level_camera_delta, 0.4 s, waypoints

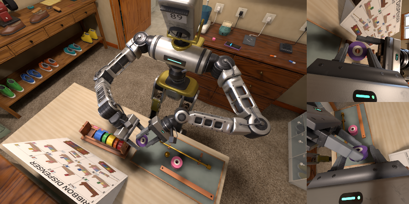R -46 637 248, 63 71 -33, -46 0 -89, 70. L -38 631 244, -78 53 -33, -62 -71 33, 55. Base. Camera 799, 1 81 59, 100 -1 0

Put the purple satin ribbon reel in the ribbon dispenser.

R500500500500500500476 L500500500500500500491 B500500500
